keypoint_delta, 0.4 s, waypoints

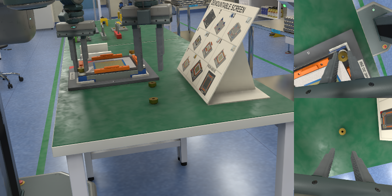R -8 254 996, 0 100 0, 97 0 -23, 46. L -262 319 1290, 0 100 0, -100 0 9, 25. Base. Camera 385, -2 33 94, 100 7 0

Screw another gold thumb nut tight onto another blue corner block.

R500500500500501499501501500 L500500500486500502514500499 B500500500
